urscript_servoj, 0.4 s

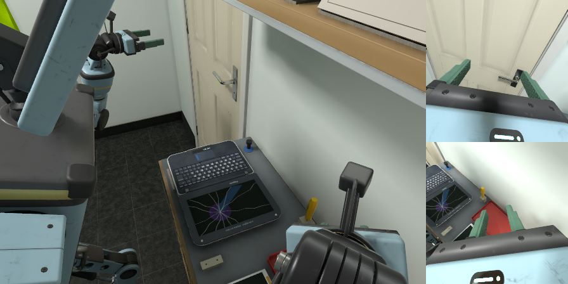R joints 84 66 -18 110 -91 84 -23, 525 -359 317, 63 41 -65, 73 -60 33, 40. L joints 35 46 50 143 -134 83 16, 409 505 355, 97 24 -7, 24 -97 -3, 110. Torso joints 410. Base. Camera 290 -484 663, 24 72 -65, 94 -35 -3
servoj([1.4678, 1.1595, -0.3104, 1.9249, -1.5796, 1.4723, -0.3990]) # right
rq_move(161) # right
servoj([0.6031, 0.7969, 0.8666, 2.4938, -2.3460, 1.4443, 0.2872]) # left
rq_move(0) # left
set_torso([0.410])
set_base([0.000, 0.000, 0.0000])

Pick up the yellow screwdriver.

servoj([1.6152, 0.9411, -0.5295, 1.7317, -1.6219, 1.6595, -0.9493]) # right
servoj([0.6022, 0.7957, 0.8688, 2.4934, -2.3441, 1.4433, 0.2850]) # left
